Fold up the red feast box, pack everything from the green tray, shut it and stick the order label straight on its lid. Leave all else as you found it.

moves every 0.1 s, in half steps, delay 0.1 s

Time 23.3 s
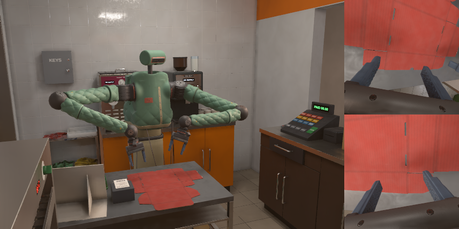C512 R440677693519598490411513457080e317569702 L502667712470593477409465477080e627612790

R445522542518522520500e488522507 L522572556532500464500
R454516539515520517500e486532510 L523558552527500468500
R472510527509512511500e492524504 L516534533517500478500
R489502512e504512498
hold
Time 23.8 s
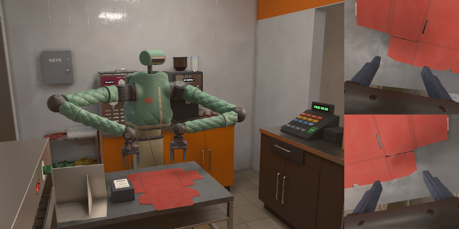C512 R429682701505600501404505472080e312574706 L506682723495600499404495473080e621613780

hold
hold
L501498503
L501498503
L502500504
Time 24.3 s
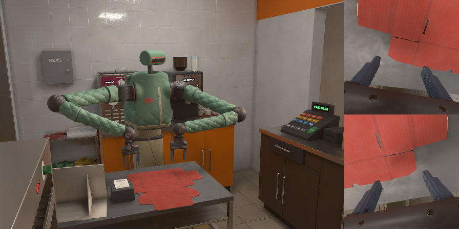C512 R429682701505600501404505472080e312574706 L506682723495600499404495473080e621613779

hold
hold
hold
R502532504 L498534503
R502566504 L495568504499498502500
R502578504503500499500e526536479 L493580503
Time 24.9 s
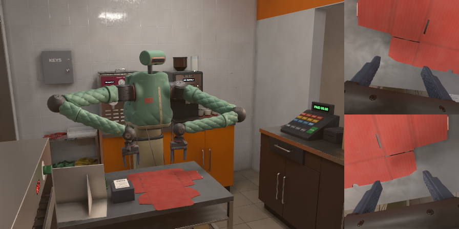C512 R429682701505600501404505472080e313575705 L507683723495600499404495473080e621614780

R503562502e525526481 L497562501
R502544504 L497544501
R501528506 L499528504
R501512503 L499512504
hold
